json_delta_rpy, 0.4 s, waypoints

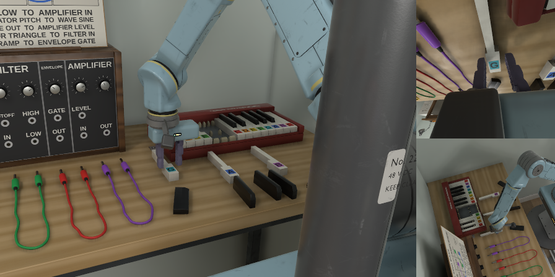R 550 96 32, 0 0 -100, -1 -100 0, 31. Camera -220 361 415, 84 -41 -37, -42 -91 4

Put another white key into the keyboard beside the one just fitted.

{"arm": {"position": {"x": 0.1, "y": -1.2, "z": -4.2}}}
